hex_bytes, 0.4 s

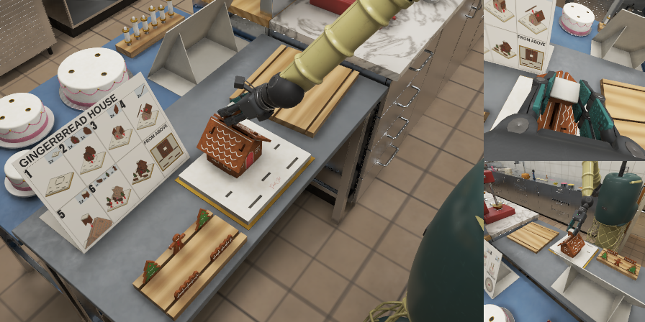R -36 872 931, -56 70 44, 62 0 78, 41. Camera 1082, -1 76 65, 100 1 0

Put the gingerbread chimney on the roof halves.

7917DC8248018007FFA38
